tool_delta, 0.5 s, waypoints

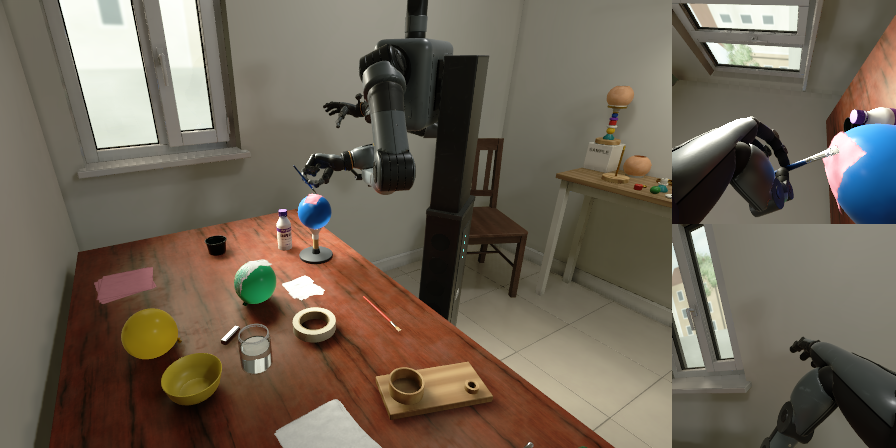R -30 246 1770, -82 56 -9, -33 -34 88, 96, tips 17 -36 107, 32 130 106, 6 131 107, -20 131 104. L -100 364 1180, -64 56 -52, 77 43 -47, 0, tips 17 -37 107, 24 -52 109, 6 -45 63, -14 -43 56. Base. Camera 648, 0 40 92, 100 1 0

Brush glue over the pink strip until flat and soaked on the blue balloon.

R500500500t500499498i500500500m500500500r500501500 L520494479503477511501t501497499i499505497m500500500r500500500 B500500500
